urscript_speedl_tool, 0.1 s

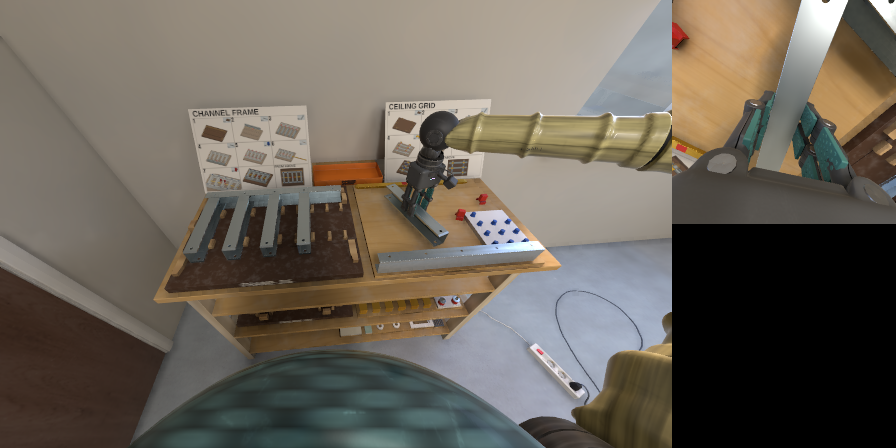R 241 456 520, 0 100 0, -90 0 -43, 34. Base. Head 0 46. Camera 552, 0 72 70, 100 0 0

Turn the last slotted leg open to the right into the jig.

speedl(in_tool([-0.045, 0.093, -0.014, -0.01, -0.05, -1.25]), a=5)
rq_move(255)
set_base([0.000, 0.000, 0.00])
set_head([0.00, 0.00])
